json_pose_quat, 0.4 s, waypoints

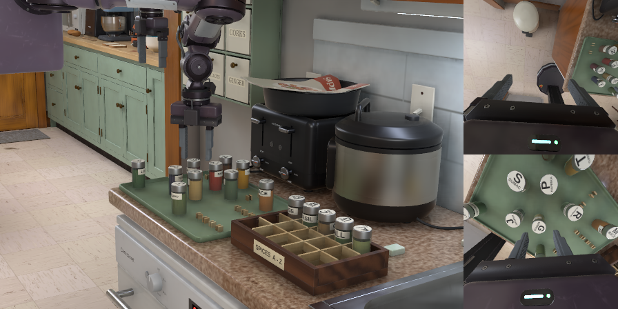R 431 -130 119, 0 0 -100, 68 -74 0, 47. L 510 243 291, 0 0 -100, 0 -100 0, 110. Base. Camera -370 -1468 527, 54 80 -25, 83 -55 1
{"right": {"position": [0.431, -0.130, 0.119], "rotation": [0.002, 0.932, 0.363, -0.001], "gripper": 0.047}, "left": {"position": [0.510, 0.243, 0.291], "rotation": [0.000, -1.000, 0.000, 0.001], "gripper": 0.110}, "base": [0.000, 0.000, 0.000]}

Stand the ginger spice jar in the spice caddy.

{"right": {"position": [0.430, -0.122, 0.104], "rotation": [-0.003, 0.932, 0.362, 0.001]}, "left": {"position": [0.510, 0.242, 0.291]}}
